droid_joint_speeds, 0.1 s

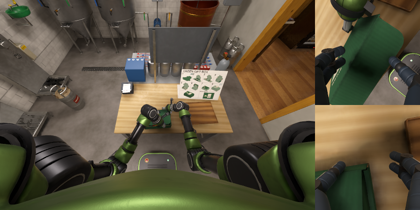R joints -6 1 88 41 -66 78, 556 -114 74, 41 0 -91, -2 -100 0, 80, tips 0 -50 145, 12 48 146, -12 48 146. L joints -31 -6 115 29 -101 57, 414 -32 186, 47 -20 -86, -81 -48 -33, 80, tips 0 48 145, 12 -48 146, -12 -48 147. Torso joints 758. Base. Camera 100 -1 947, 50 0 -87, -1 -100 0

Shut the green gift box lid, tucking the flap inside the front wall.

[0.00, 0.00, 0.01, 0.00, 0.00, 0.00, 0.35, 0.000, 0.000, 0.000, 0.000, 0.000, 0.000, 0.000, 0.000, 0.000, 0.26, 0.02, -0.13, 0.45, -0.02, -0.11, 0.37, 0.000, 0.000, 0.000, 0.000, 0.000, 0.000, 0.000, 0.000, 0.000, 0.000, 0.000, 0.000, 0.00]
